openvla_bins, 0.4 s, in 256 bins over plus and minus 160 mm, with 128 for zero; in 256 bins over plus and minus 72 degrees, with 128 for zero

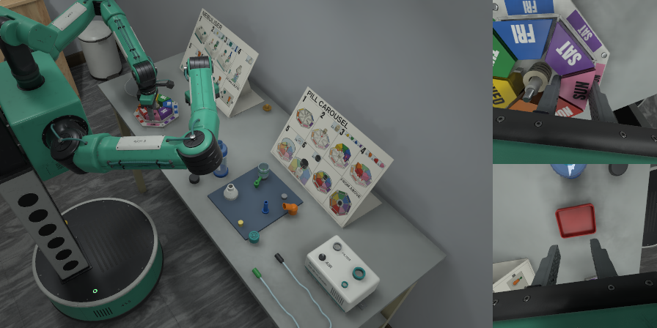R -151 -175 1512, -1 64 76, -81 44 -38, 42. L -386 -209 1748, 0 66 75, -6 75 -66, 37. Base. Camera 1239, 1 -65 -76

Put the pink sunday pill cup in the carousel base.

128 128 128 128 128 128 97 128 128 128 128 128 128 120 128 128 128
